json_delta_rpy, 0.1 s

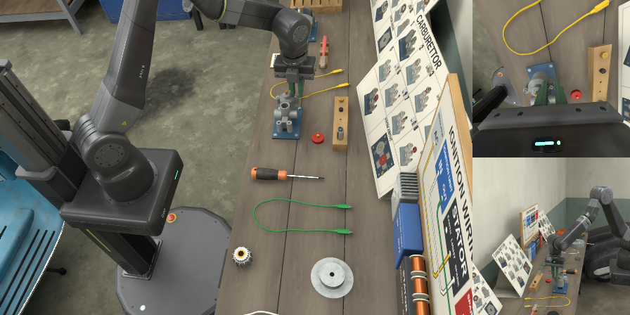R 510 324 918, 0 0 -100, 99 -11 0, 12. Base. Camera 635 -521 1732, -25 57 -78, 97 19 -18

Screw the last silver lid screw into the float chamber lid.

{"arm": {"position": {"x": -0.9, "y": 0.4, "z": 0.1}, "rotation": {"roll": 0.0, "pitch": 0.0, "yaw": 2.6}, "grip": 0.00}}
